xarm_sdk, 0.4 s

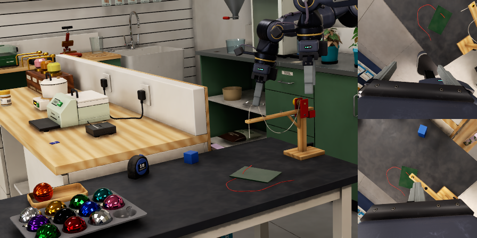R 606 62 213, 22 10 -97, 0 -99 -11, 0. L 429 272 303, 0 0 -100, 0 -100 0, 110. Camera 342 1729 575, 29 -93 -23, -96 -28 -7
right.set_servo_cartesian([606.2, 61.6, 212.7, -173.7, -12.4, -1.4])
right.set_gripper_position(0)
left.set_servo_cartesian([429.2, 271.7, 303.0, 179.9, 0.1, 0.0])
left.set_gripper_position(850)

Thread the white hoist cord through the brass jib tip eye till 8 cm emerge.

right.set_servo_cartesian([613.3, 69.3, 184.5, -175.5, -8.6, -1.5])
right.set_gripper_position(1)
left.set_servo_cartesian([429.2, 271.9, 302.9, 180.0, 0.1, 0.0])
